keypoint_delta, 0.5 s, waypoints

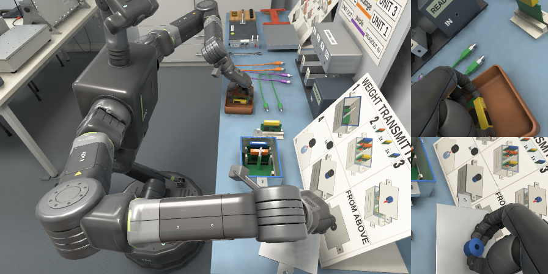R 156 529 253, 1 100 0, 80 -1 60, 20, tips 15 29 125, 24 64 125, 7 63 125, -11 43 56, -22 41 51. L 99 643 838, -3 100 -1, -99 -3 14, 33, tips 14 -14 125, 15 -80 126, 6 -45 63, -10 -43 56, -22 -42 51. Base. Camera 669, -4 71 70, 100 6 0

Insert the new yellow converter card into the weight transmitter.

R500498500511501509488501492t502519494i499488496m500494498r500500500l501499501 L500488500491499501510500498t501508500i500493500m500501510r500502509l501502506 B500500500
